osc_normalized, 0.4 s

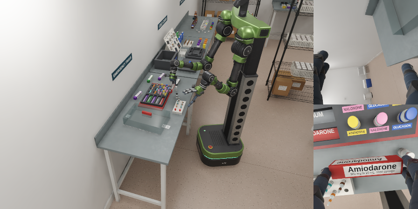R 581 -44 123, -1 0 -100, -41 -91 0, 125, tips 0 -71 146, 12 71 147, -12 71 147. L 529 431 317, 86 40 -33, -31 -11 -94, 126, tips 0 75 145, 12 -74 147, -12 -74 147. Base. Camera 852 1838 1364, -5 -79 -61, -100 7 -2

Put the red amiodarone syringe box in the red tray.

[0.428, 0.369, -0.127, -0.010, 0.002, 0.021, -0.75, 0.000, 0.000, 0.000, 0.000, 0.000, 0.000, 0.000, 0.000, 0.000, 0.000, 0.002, -0.001, 0.000, 0.000, 0.000, -1.00, 0.000, 0.000, 0.000, 0.000, 0.000, 0.000, 0.000, 0.000, 0.000, 0.000, 0.000, 0.000]
